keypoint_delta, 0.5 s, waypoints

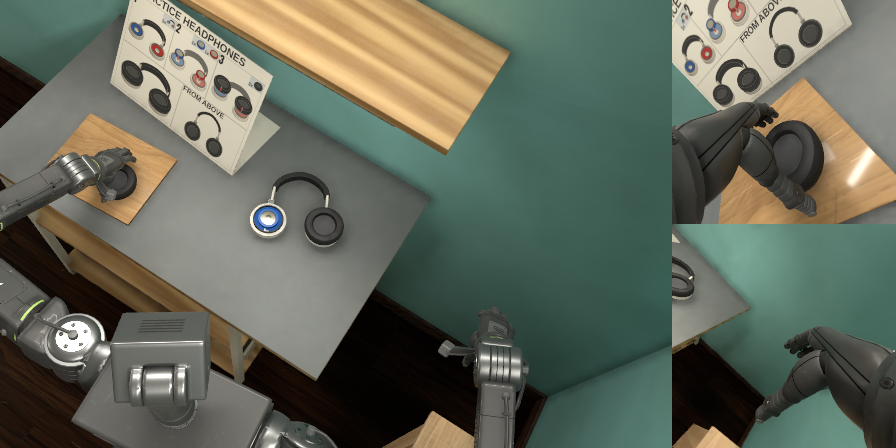R 392 1153 307, 0 100 0, 42 0 91, 81, tips 13 -10 103, 18 89 104, 3 90 105, -11 90 102, -24 88 86. L -361 1449 749, 0 100 -1, -41 -1 -91, 81, tips 13 23 96, 17 -102 97, 3 -102 98, -11 -102 95, -24 -99 77. Base. Camera 2341, 10 91 41, 99 -11 0

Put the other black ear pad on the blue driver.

R500500500500500499500500499 L500510499499500502499499502t500499501i500501501m500502501r500501501l500501501
